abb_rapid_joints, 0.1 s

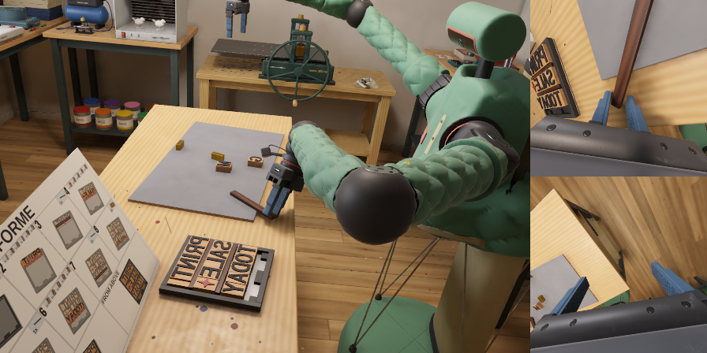R joints 123 52 -110 75 -72 101 -146, 857 -500 299, 0 0 -100, -22 -98 0, 110. L joints 112 59 -116 141 71 -99 46, 557 309 22, 27 42 -87, -48 -72 -50, 27. Torso joints 527. Base. Camera 456 1272 652, 11 -87 -48, -98 -17 8
T_ROB_R: MoveAbsJ [123.1,51.7,-110.0,75.1,-72.5,101.2,-145.6], vmax, fine, tool0;
T_ROB_R: g_MoveTo 110.0;
T_ROB_L: MoveAbsJ [112.4,59.5,-116.4,140.6,70.7,-98.7,45.9], vmax, fine, tool0;
T_ROB_L: g_MoveTo 26.7;
Set_torso [527.1];
Set_base [0.0,0.0,0.0];

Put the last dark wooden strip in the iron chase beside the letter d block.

T_ROB_L: MoveAbsJ [112.4,59.5,-116.4,140.6,70.7,-98.7,45.8], vmax, fine, tool0;
T_ROB_L: g_MoveTo 14.8;
